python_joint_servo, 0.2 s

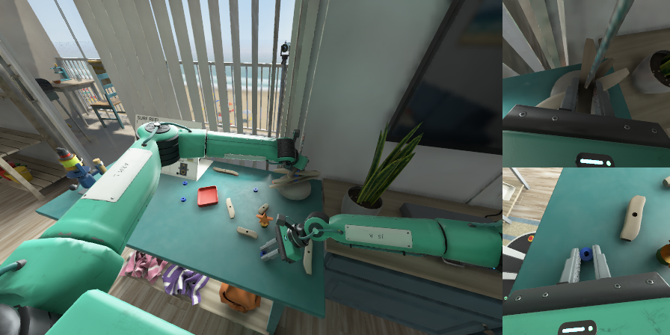R joints 82 28 -110 110 -72 32 -49, 441 65 17, -26 67 -69, 93 37 1, 20. L joints 95 22 -103 87 -125 49 60, 790 6 156, 66 -27 -70, -39 -92 -1, 24. Torso joints 553. Base. Head 17 36. Camera 167 26 599, 75 24 -61, 29 -96 -1
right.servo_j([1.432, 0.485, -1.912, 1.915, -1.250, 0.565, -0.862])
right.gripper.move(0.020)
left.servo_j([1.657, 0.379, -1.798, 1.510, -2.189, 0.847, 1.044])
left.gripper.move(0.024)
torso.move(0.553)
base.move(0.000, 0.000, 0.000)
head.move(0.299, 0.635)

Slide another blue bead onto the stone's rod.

right.servo_j([1.432, 0.486, -1.913, 1.916, -1.251, 0.564, -0.861])
right.gripper.move(0.000)
left.servo_j([1.652, 0.378, -1.805, 1.510, -2.200, 0.840, 1.054])
left.gripper.move(0.000)
